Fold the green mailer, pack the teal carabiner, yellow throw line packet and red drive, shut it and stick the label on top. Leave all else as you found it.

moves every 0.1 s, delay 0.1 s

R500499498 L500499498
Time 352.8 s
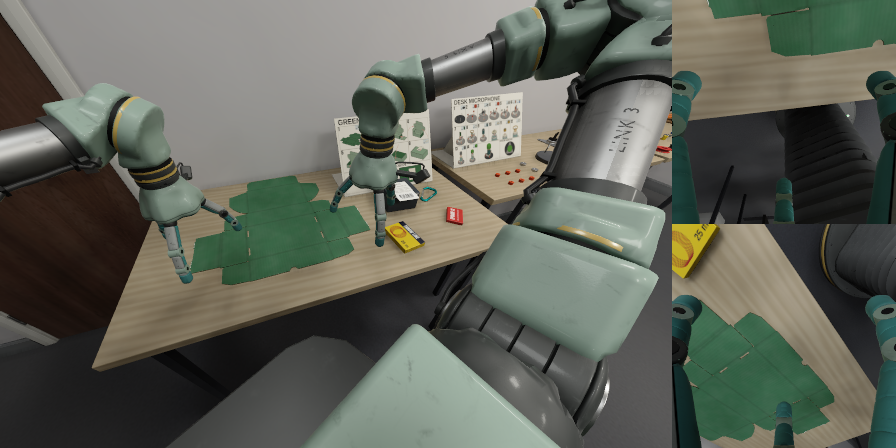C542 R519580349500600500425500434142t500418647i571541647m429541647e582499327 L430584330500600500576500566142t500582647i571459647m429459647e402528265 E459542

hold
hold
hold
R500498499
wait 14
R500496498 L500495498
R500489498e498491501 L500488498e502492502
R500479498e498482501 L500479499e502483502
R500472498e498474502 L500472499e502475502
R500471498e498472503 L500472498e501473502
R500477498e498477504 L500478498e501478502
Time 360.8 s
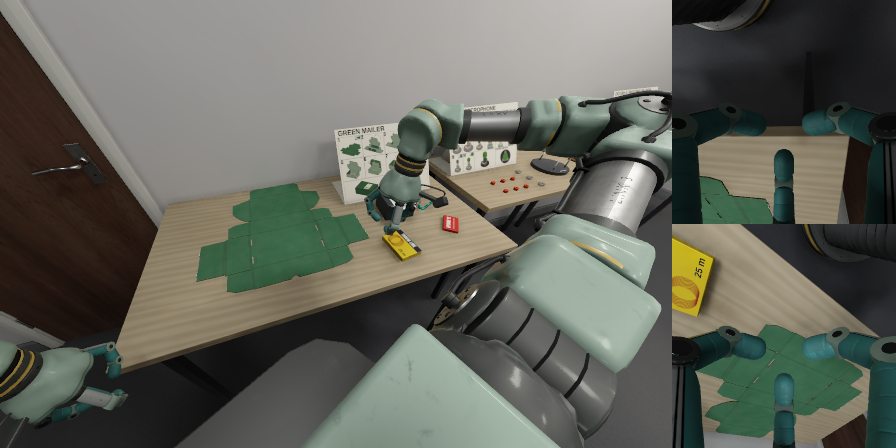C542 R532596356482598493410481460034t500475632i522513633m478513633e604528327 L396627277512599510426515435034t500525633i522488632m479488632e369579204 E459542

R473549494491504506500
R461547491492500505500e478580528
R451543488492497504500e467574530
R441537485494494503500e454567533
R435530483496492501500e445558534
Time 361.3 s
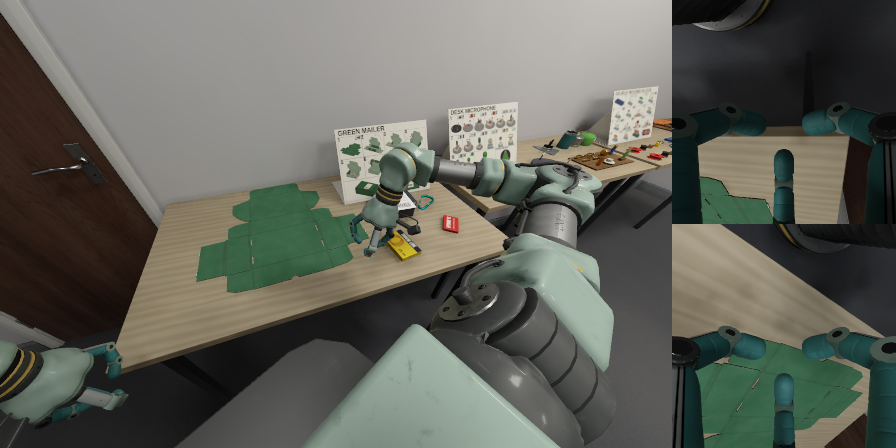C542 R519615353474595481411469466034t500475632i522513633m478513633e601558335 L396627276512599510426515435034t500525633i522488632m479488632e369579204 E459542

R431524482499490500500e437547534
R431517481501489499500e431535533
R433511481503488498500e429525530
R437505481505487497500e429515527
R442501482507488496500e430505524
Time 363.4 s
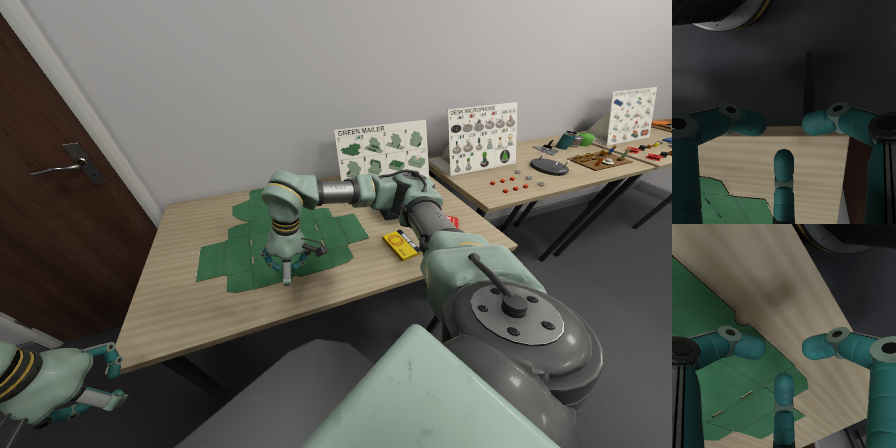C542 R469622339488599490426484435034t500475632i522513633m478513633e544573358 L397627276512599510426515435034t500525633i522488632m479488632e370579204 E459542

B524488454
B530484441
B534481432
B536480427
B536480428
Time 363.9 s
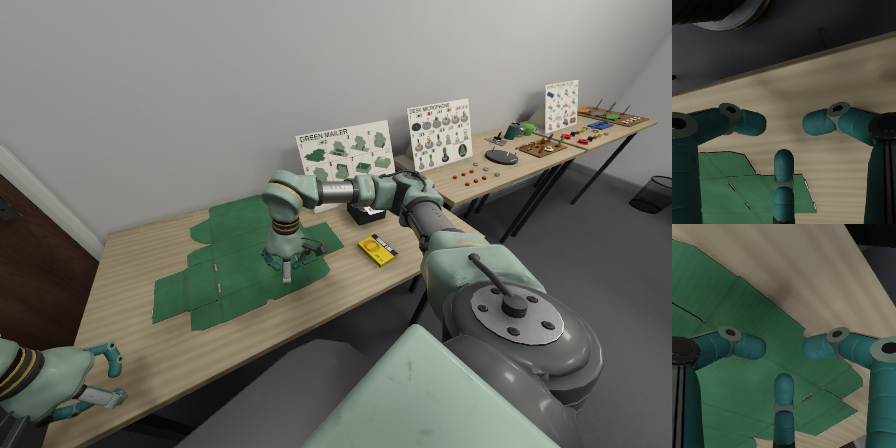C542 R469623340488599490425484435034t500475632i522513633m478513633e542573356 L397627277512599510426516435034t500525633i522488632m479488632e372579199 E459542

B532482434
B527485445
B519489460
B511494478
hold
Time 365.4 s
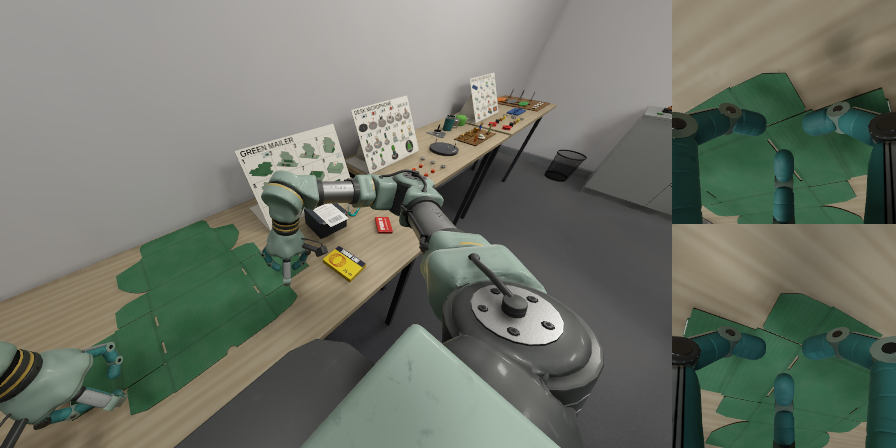C542 R469622339488599490426484435034t500475632i522513633m478513633e544573358 L397627276512599510426515435034t500525633i522488632m479488632e370579204 E459542

E502500
E518501
E548504
E584507
E612509
E625510
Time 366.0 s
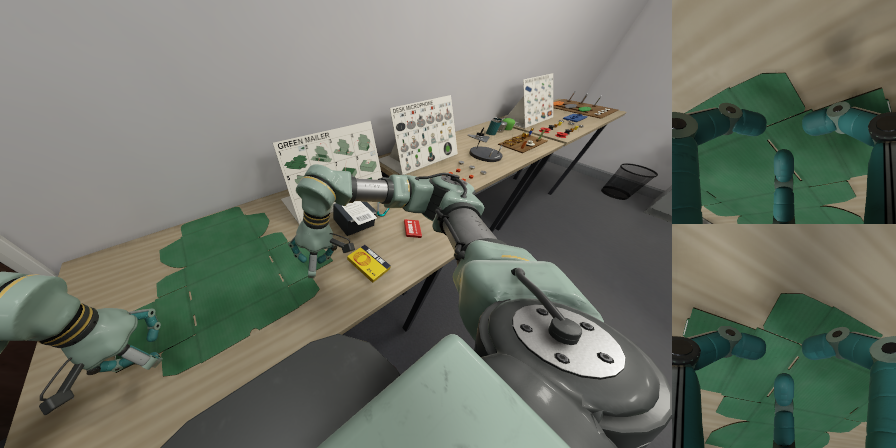C543 R491622344486599492414484451034t500475632i522513633m478513633e569573347 L408626297513599507414515451034t500525633i522488632m479488632e367579231 E471543

E618509
E593508
hold
hold
hold
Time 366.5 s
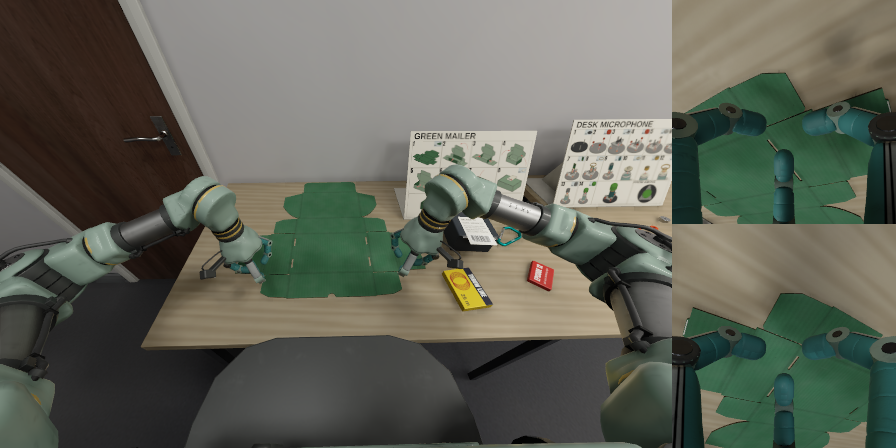C545 R547621335484599500401484499034t500475632i522513633m478513633e617572300 L452626334515599500401515499034t500525633i522488632m479488632e384578296 E500545

hold
hold
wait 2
R499516500 L500513500
R497534501 L500526500
R496548501 L501537500
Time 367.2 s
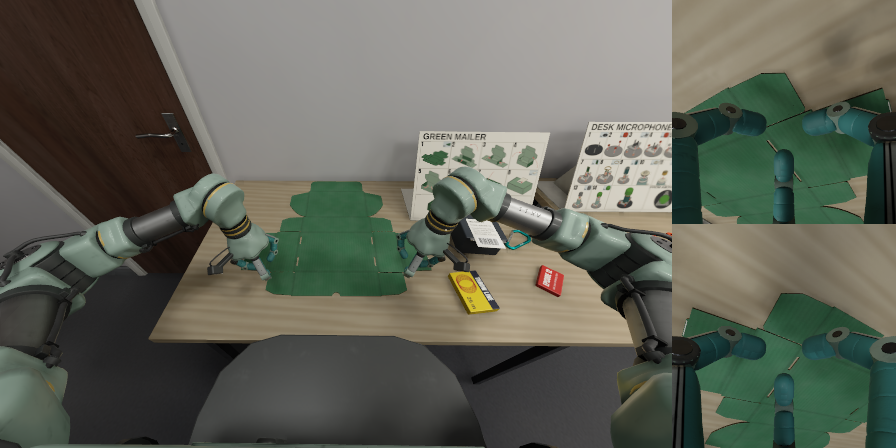C545 R549623334484599500401484501034t500475632i522513633m478513633e618572298 L453627335515599500401515500034t500525633i522488632m479488632e385578298 E501545

R496549501 L501537501
R498543500 L501533500
R497534499 L502527499
R490522499 L510517499
R482511499 L518508499501500499500
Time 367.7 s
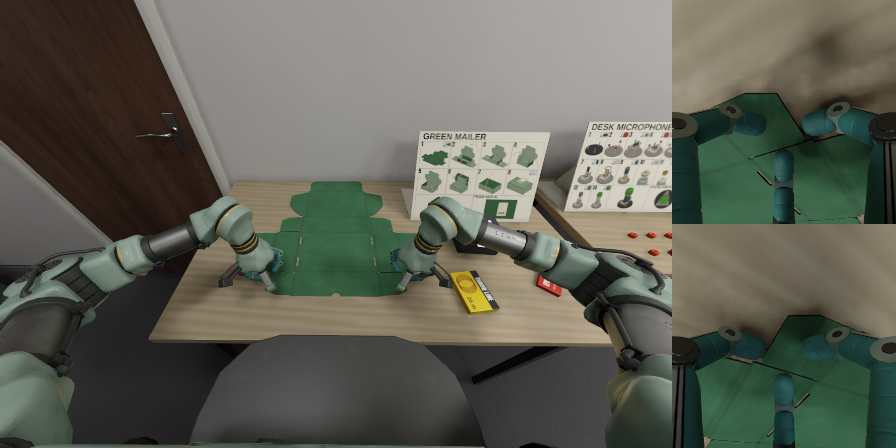C545 R548641335484599500401484501034t500475632i522513633m478513633e616582296 L454641335515599499401515500034t500525633i522488632m479488632e387586295 E501545

R482502499500499502500 L518502499501500498500
R489498499500500504500t500499500i501501500m499501500 L511498499501500495500t500501500i501499500m498499500
R493495499500499510500t500501500 L507495499500500490500
R495493499500499515500t500504499 L505493499500500485500t500495499
R496489499500499518500t500506499 L504489499500500482500t500493498
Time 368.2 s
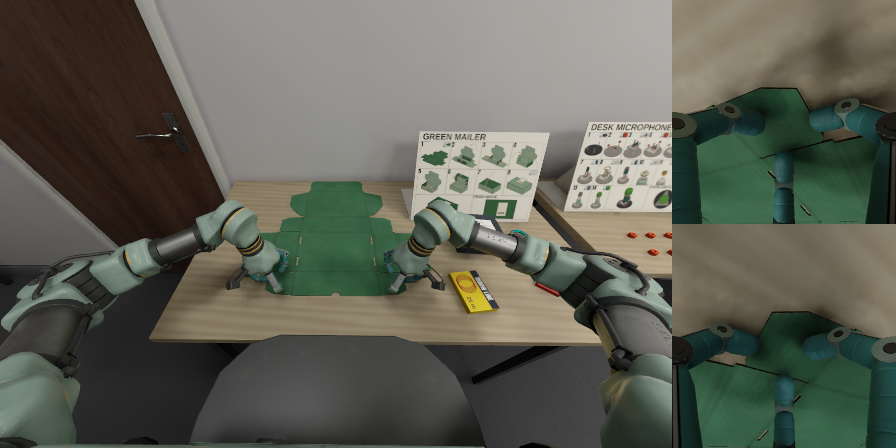C545 R543641335480598500402480501040t500468634i522513633m478513633e613585297 L458641335521598500402521500040t500532634i522487632m477487632e389588296 E501545

R496485499500500519500t500502499i499499499m501499499 L504485499500501481500t500498499i499500500m501501500
R494480499500500519500t500505498i496497498m504497498 L506479499500501481500t500495497i496502498m504503498
R492475499501500519500t500509496i492495496m508495496 L508475499500501482500t500492496i493504497m508504497
R489473498501500517500t500511495 L511473498500500483500t500489496i493504497m507504497
R484471498501499516500t500511496i497498498m503498498 L516472498500500484500t500490497i497502499m503501499
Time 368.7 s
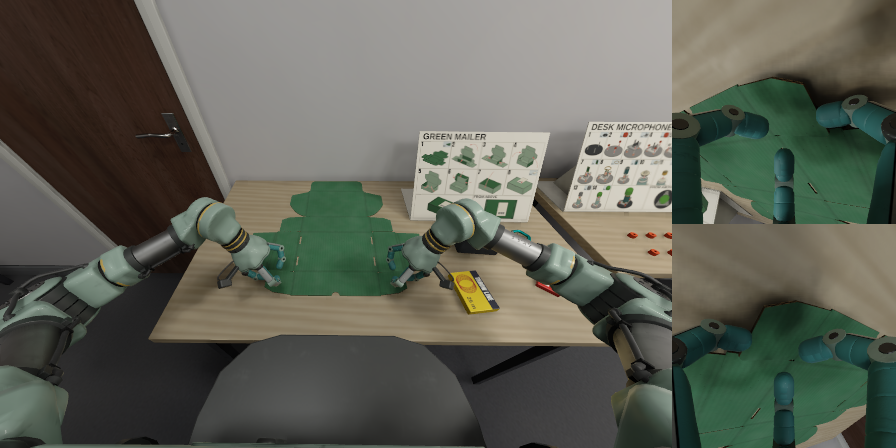C545 R542635335458591500409458501036t500463635i517510630m483510630e619588289 L459635335542591500409542500037t500537635i518489630m482490630e383591289 E501545

R477472498500499514500t500510497i502501500m498501500 L523472498500501485500t500491498i502499501m498499501
R470475498500499513500t500506500i507504503m493504503 L530475498500501487500t500493499i507496502m493496502
R464481499499499510500t500501503i509505504m491505504 L536481498500501490500t500497502i509495503m491495503
R460488499499499508500 L540488498500500493500m493496502
R457497499500500504500t500495506i505503501m495503501 L543497498t500504506
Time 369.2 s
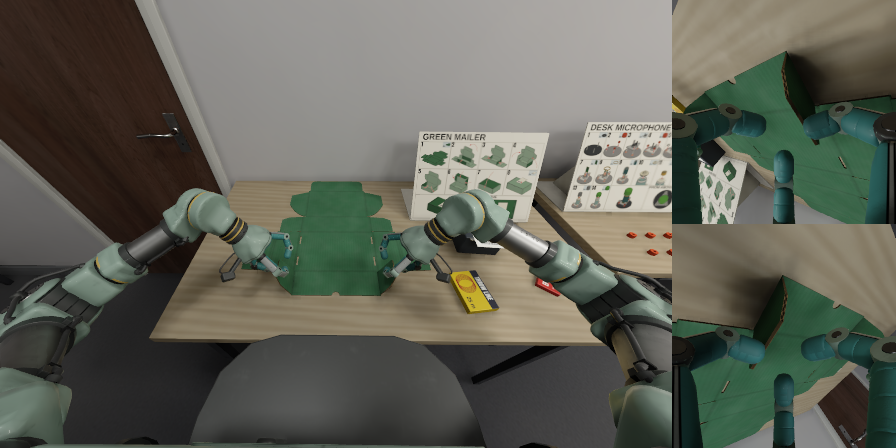C545 R533624336444583500417444500035t500475628i522513632m478513632e619589289 L468624336556583500417556500036t500525628i523487632m477487632e384592289 E501545

R456507498500500501500t500493507 L544506498500500499500t500506506
R457514499500500498500t500495505i501501500m499501500 L543515499500500502500t500506505
R461519498500500496500 L540519499500500504500
R466526498500500495500 L534527498500500505500
R473530498 L527530498t500501500
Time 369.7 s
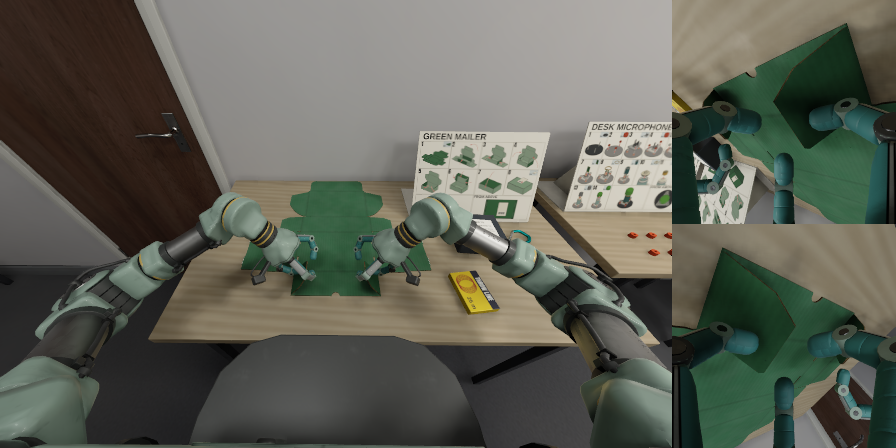C545 R517628335444583500417444500045t500468635i526515633m474515633e608593296 L485628335556583500417556500044t500532635i525485633m475485633e395597296 E501545

R482527498t500501499 L518527498t500499499
R492515499501500498500t500503498i496498500m504498500 L508515499501500502500t500497498i497502500m504502500
R511486499501500495500t500504498 L488486499501500505500t500496498
R530461500501500490500t500503499i497498500m503498500 L469461501500500510500m503502500
R553451508500500486500t500503499 L447451508500500514500t500498499i499500500m500501500
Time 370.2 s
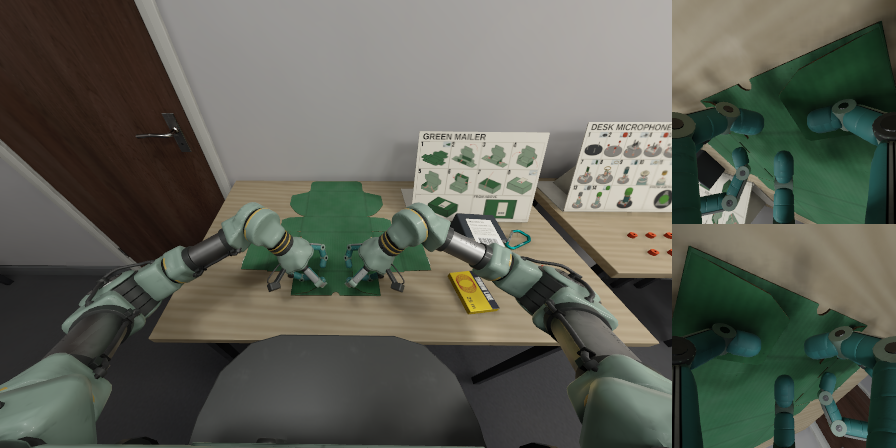C545 R513634335449586500414449500038t500471633i523513633m477513633e602597299 L488634335551586500414551500038t500529633i523487633m478487633e401600298 E501545

R566458517500500484500t500505498i496498498m504498498 L435458517500500516500t500497499i497502499m503502499
R561479539499500484500t500507497i493496496m507496496 L440479538500500516500t500494498i494504497m506503497
R548496560500500486500t500501500i500500501m500500501 L452496561500500514500t500498500i500501500m501500500
R535509578500500488500i503501502m497501502 L465508579500500512500i502499501m498499501
R529514585500500489500i504502502m496502502 L471514586500500511500t500501501
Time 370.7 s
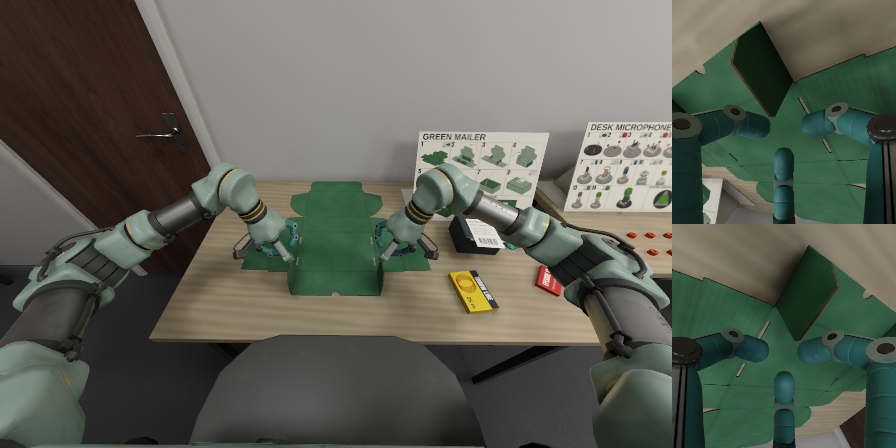C545 R535623348467594500406467500029t500477631i519511631m481511631e609579303 L466623348533594500406533500030t500524632i520489631m481489631e393582303 E501545

R526515582500500489500 L475515582500500511500
R524513576501500490500 L477513576501500510500
R520511566501500491500 L480511566501500509500
R517509557501500492500 L483509557502500508500
R514508546501500494500 L487508546501500507500
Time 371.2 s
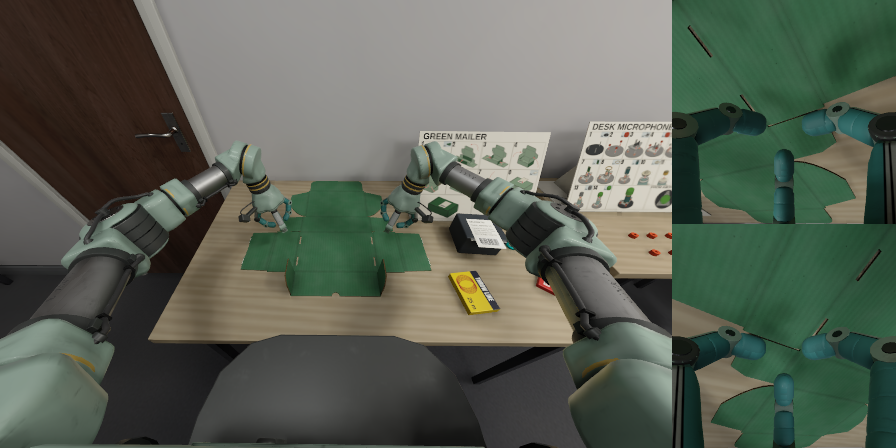C545 R545629379479598499402479500034t500475632i522512633m478512633e592571315 L456629379521598499402521500034t500525632i522488633m478488632e409573315 E501545

R509505529 L492505529
hold
L499499503
R500498499501500499500
L500498498501500500500
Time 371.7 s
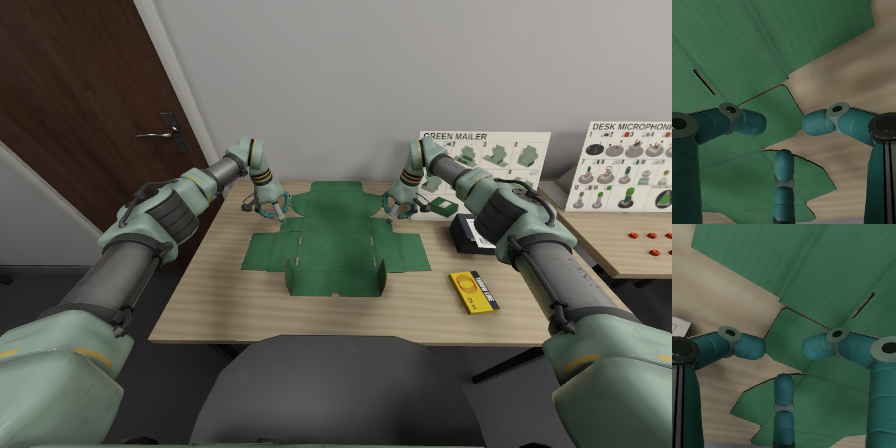C545 R548631388484599499401484500034t500475632i522512633m478512633e578568320 L453631389516599499401516500034t500525632i522488633m478488632e423569321 E501545

hold
hold
R499508498 L501508499
R498517497 L501517499
R498523497500501500500 L502523499
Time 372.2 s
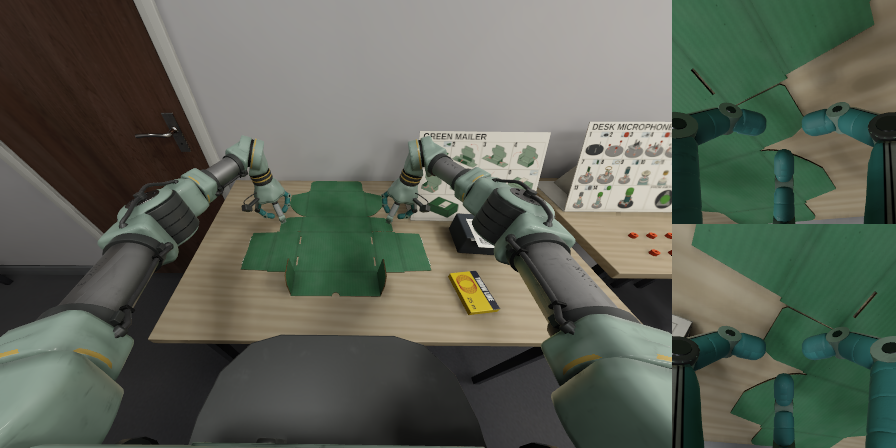C545 R548632389484599500401484500034t500475632i522512633m478512633e578568321 L453632389516599500401516500034t500525632i522488633m478488632e423569321 E501545

R498523498 L501523499
R499520498 L501520499
R498517497 L502518498
R490511497 L511511497
R482505497 L519505497
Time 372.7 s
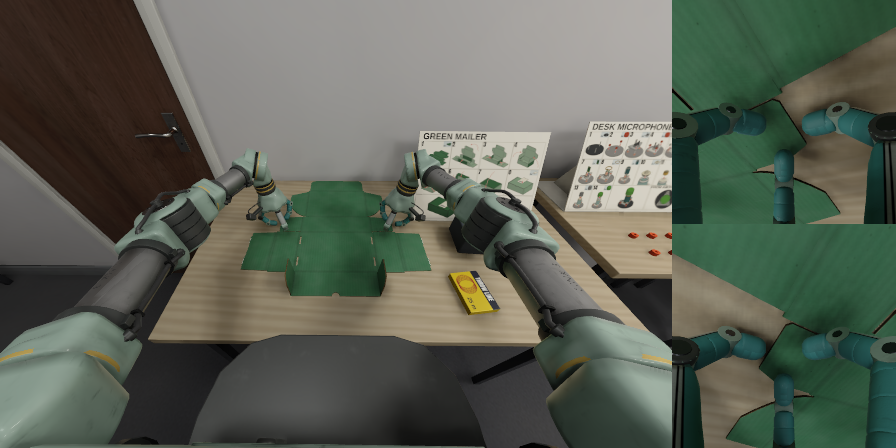C545 R548641389484599500401484501034t500475632i522512633m478512633e575573320 L454641389516599500401516500034t500525632i522488633m478488632e427574321 E501545

R482501497501500502500 L517500497500500498500
R489498498501500504500t500499500i501501500m499501500 L511498497500500496500t500501500i501499500m499499500
R492495497501499510500t500501500 L508495497500501490500t500499500
R494492497500499515500 L506492497500501486500t500497499m499499500
R495488497500499518500t500505499 L505488497500501482500
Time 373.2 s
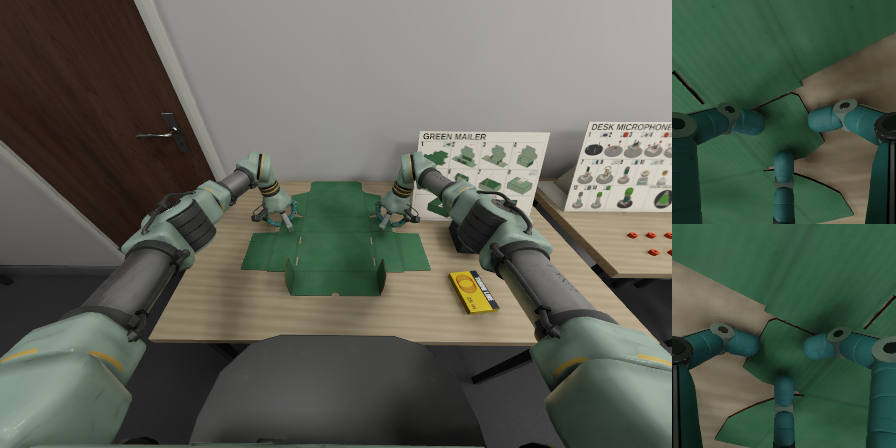C545 R544641389480598501402480501039t500469634i522513633m478513633e573574321 L458641390520598500402520500039t500531634i522487633m478487633e429575322 E501545

R495484497500500520500t500500499i499499499m501499499 L505484497500500480500t500500499i499501500m501501500
R493479497500500519500t500503498i496497498m504497498 L507479497500500480500t500497498i495503498m504503498
R491475497500500518500t500507496i492495496m508495496 L509475497500500481500t500493496i492504496m508505496
R488472496500499517500t500511496i491495496m509495496 L512472497500500483500t500489495i492505495m509505495
R483471496500499516500t500510497i496498498m504498498 L517470496500501485500t500493498i507496502m493496502
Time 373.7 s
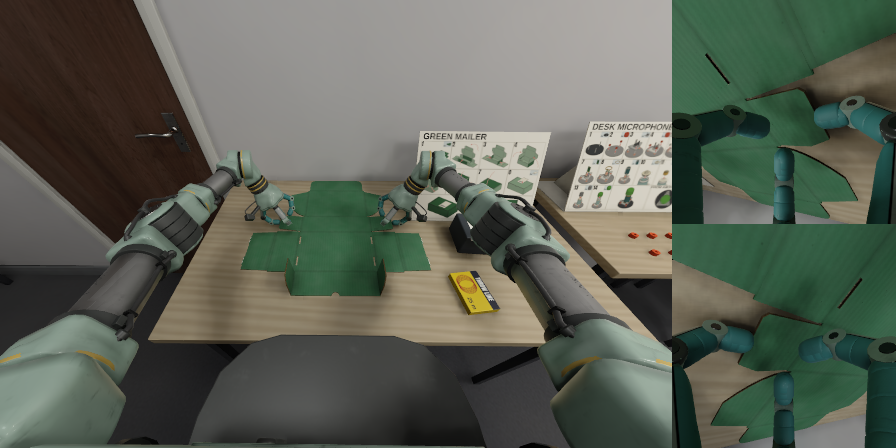C545 R543635389458591501409458501034t500465634i518510630m483510630e579575319 L459635390543590500410543500034t500535634i517490630m483490630e423576320 E501545

R476471497500499515500t500508498i501501500m499501500 L524471496500501486500t500493498
R469474497500499513500t500504500i507504503m492504503 L531474496500501488500t500493500
R462481497500500510500t500500503i510506504m490506504 L537480497499500490500t500494502
R458487497500500507500 L541487497499500493500t500498504m499499500
R456497497500500503500t500495506 L543497497t500502506
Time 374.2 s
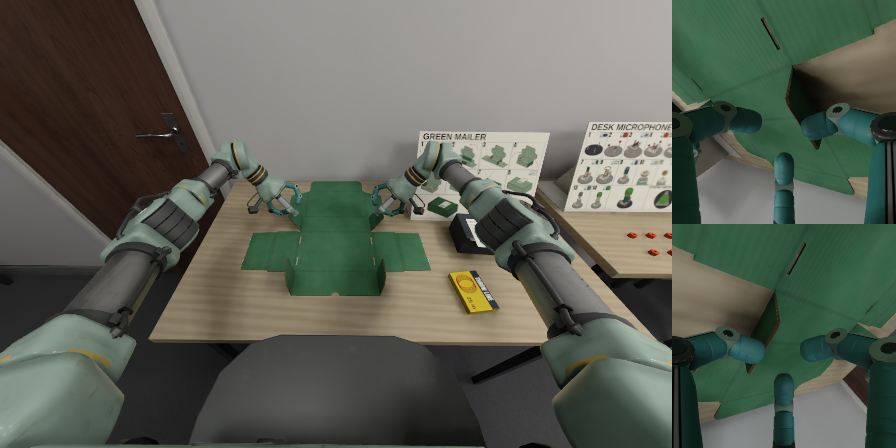C545 R534624390444583501417444501035t500475628i522513632m478513632e581573320 L468624390556583500417556501038t500523628i525486633m475486633e421574320 E501545

R456507497t500493506m498501500 L543506497500500499500t500506506
R457516498500500498500t500494505 L542515497500500502500t500506504
R460520497500500496500t500497502 L540519497501500504500t500505502
R466527497500500495500t500499501i501500500 L534527496501500505500t500503501
R473530497500500496500 L528530496500500504500t500502500
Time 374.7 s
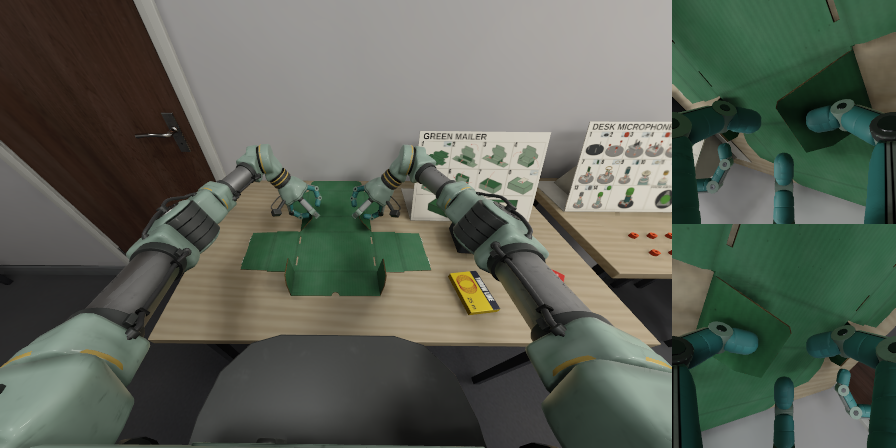C545 R517628389444583500417444501044t500468635i525514633m475514632e572575320 L485628389556583500417556500043t500530635i525486633m475485633e430576321 E501545

R482526497t500501499 L518526497500500503500t500501499
R492515497500500498500t500503498i496498500m503498500 L508515498500500502500t500496498i496502500m504502500
R510487497500500495500t500504498i496498500 L490487498501500505500t500495498i497502499m503502499
R526464496500500492500t500503499 L473463497500500508500t500493497i494503497m506503497
R548452496500500488500t500505500 L451452497500500512500t500492496i491505495m508505495
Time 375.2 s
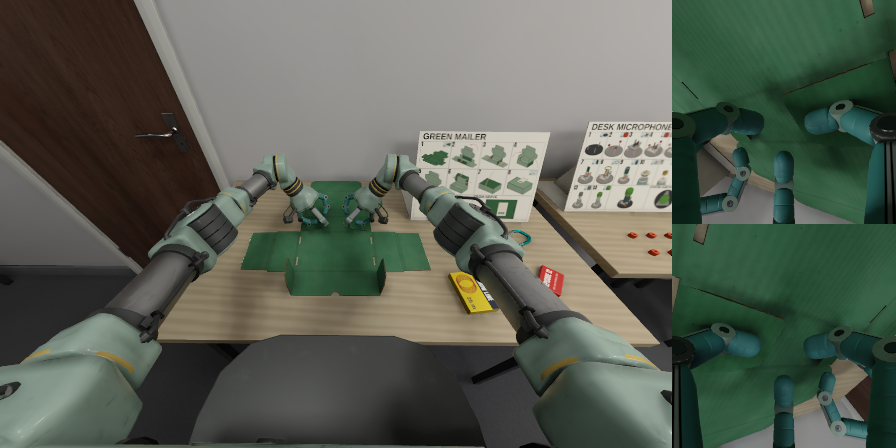C545 R513635389449586500414449501038t500471633i523513633m477513632e562577321 L489635389551586500414551501037t500526633i523487632m477487632e438578322 E501545

R564456491501500485500t500503499i497499498m502499499 L436456492500500515500t500493497m508505496e459473498
R573475479500500485500t500505498i494497497m506497497 L428475480500500515500
R574493468500500486500t500506497i491495495m509495495 L427492469500500514500t500505503i505497504m495497504
R572507458499500487500t500500501i502501501m499501501 L428507459500500513500
R569514453499500488500 L430514454500500512500
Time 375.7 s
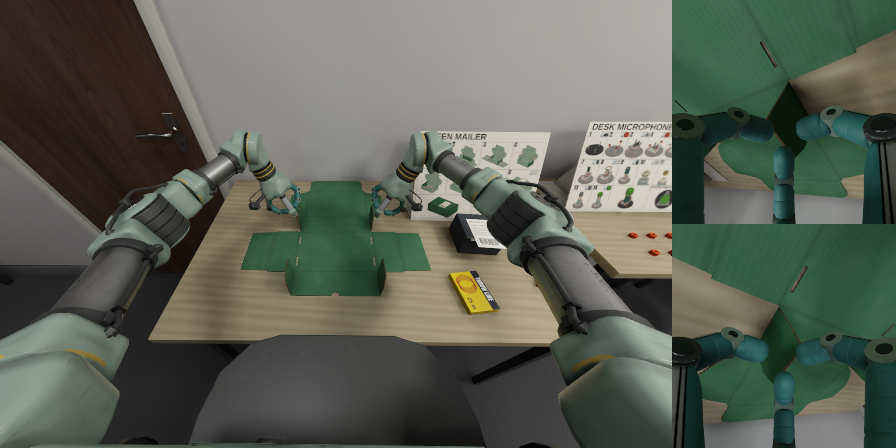C545 R538623384466594501406466501023t500478630i516509629m484509629e584568319 L463623384534594500406534501025t500522631i517490630m483490630e418571319 E501545

R566516451499500488500 L433516452500500512500
R563516452500500489500 L437516453499500511500
R556514457500500490500 L444514458499500510500
R547512464500500492500 L453513464499500508500
R531508476499499495500 L468508476
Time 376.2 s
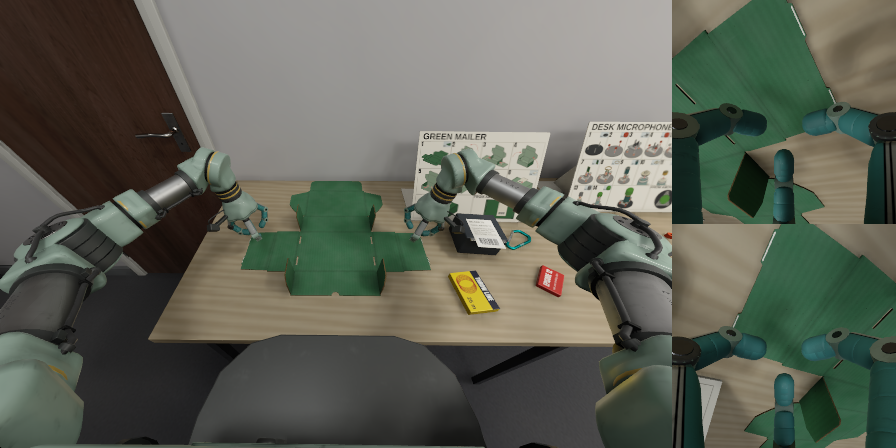C545 R564629366481598501402481501033t500475633i521513632m479512632e609570306 L437629367519598500402519500034t500526633i521488633m479488632e393573306 E501545

R516504487
hold
hold
L500499499500500501500
hold
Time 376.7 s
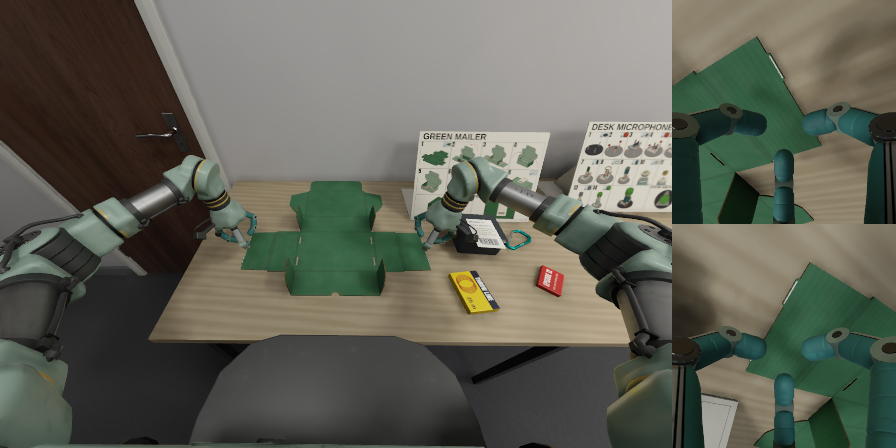C545 R570631362484599500401484500033t500475633i521513632m479513632e615570301 L431631363516599500401516500034t500526633i521488633m479488632e387573301 E501545

hold
hold
R500508499 L500508499
R499516499 L500517499
R499523499 L500523498
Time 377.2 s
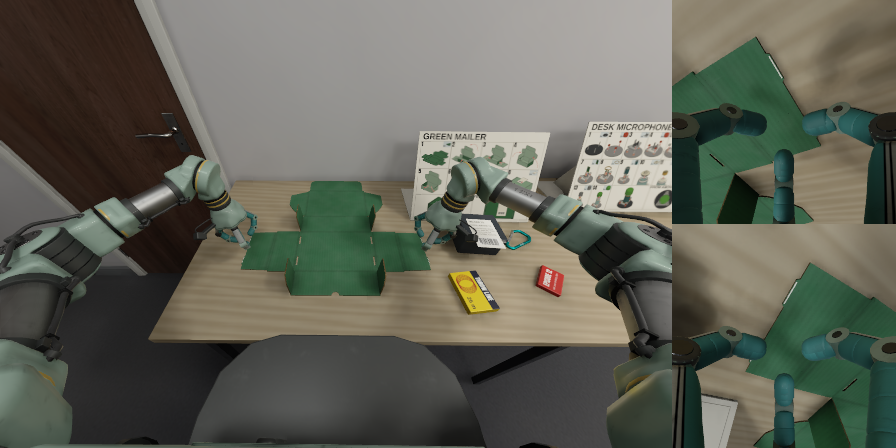C545 R570632362484599500401484500033t500475633i521513632m479513632e615570301 L431632363515599500401515500034t500526633i521488633m479488632e387573301 E501545

R499523499 L500523498
R499520499 L500520499
R498517499 L502518499
R489511499 L511511499
R481506499 L519506498
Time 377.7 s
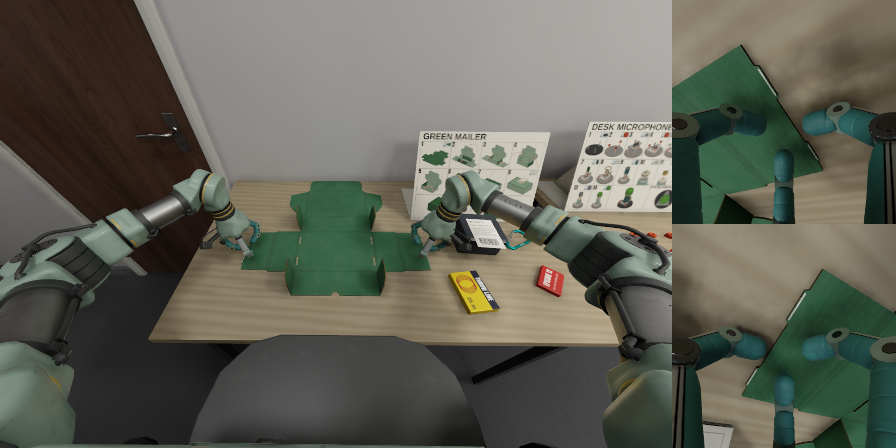C545 R569641362484599500401484500033t500475633i521513632m479513632e614575301 L431641363516599500401516500034t500526633i521488633m479488632e388578300 E501545

R482501499500500501500 L518500499500500498500
R488498499500500504500t500498500i502501501m498501501 L512498499500500495500t500501500i502499500m498499500
R493495499500500510500 L507495499500500490500
R495492499500500515500 L506492499500501485500m499499500
R496488499500500518500t500505499 L505488499500501482500t500494498
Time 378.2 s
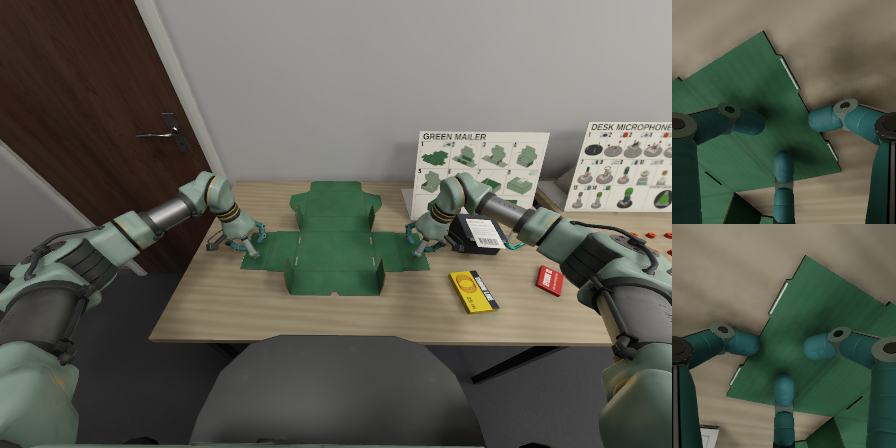C545 R565641362479598500402479501040t500469634i523513633m477513633e612576302 L436641363521598500402521500040t500531634i523487633m477487632e390580301 E501545

R496484499501500519500t500501499i499499499m502499499 L505484499500501481500t500499499i499501500m501501500
R494479498501500519500t500504498i495497498m505497498 L506479498500500481500t500496497i495503498m504502498
R492475498501499518500t500508496i492495496m508495496 L508475498500500482500t500492496i492504496m507504496
R489473498500499517500t500510496i493496496m507496496 L511472498500500483500t500489496i491505495m508505496
R484471498500499516500t500508497i507504501m493504501 L516471498500501484500t500492498i507496502m494497502
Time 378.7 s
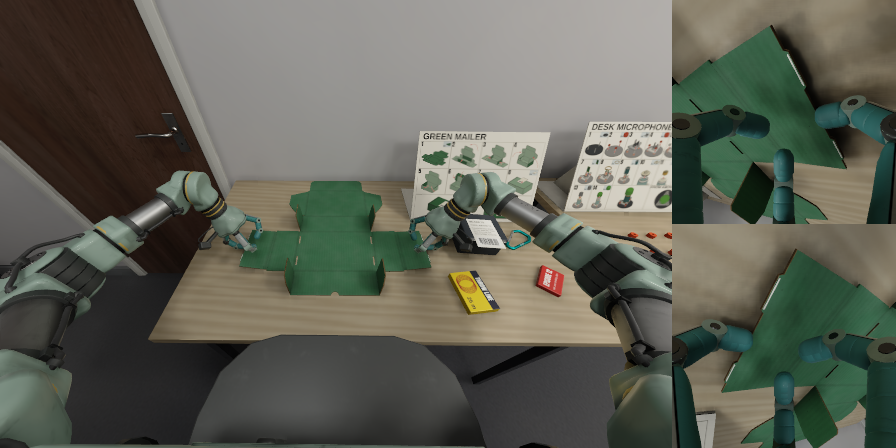C545 R564635362458591501409458501035t500464635i517510630m483510630e617578297 L437635363542591500409542500035t500536634i517490630m482489630e386581297 E501545

R477472498500499513500t500509497i509505503 L523473498500501486500t500492498
R471475499500499511500t500509498m491505503 L529475498500501489500t500492499
R466479499499499508500t500508500 L534479498500501492500t500492500
R468485499499500506500 L532484498499501494500t500495502
R485493498499500502500t500500504 L515493498499500498500t500499504
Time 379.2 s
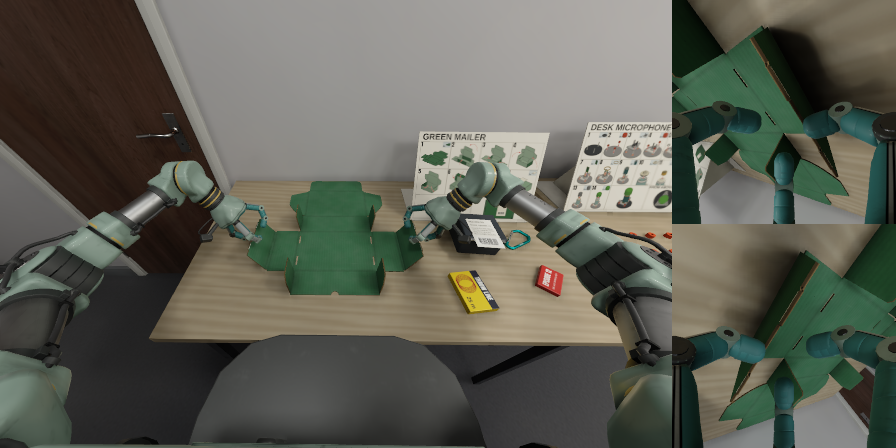C545 R556624363445584501416445500039t500476628i525514632m475515632e617577297 L445624363555584500416555501039t500525629i525485633m475486632e386580298 E501545

R505501498500500497500t500497505 L495501498499500503500t500502504
R520508498500500492500t500496505 L480508498500500508500t500505504
R526512498500500489500t500494505 L474512498500500511500t500506504
R526513498500500487500t500494504 L474513499500500513500t500506504
R523510498500500486500t500494503 L476511499500500513500t500508504i503499501m497498501
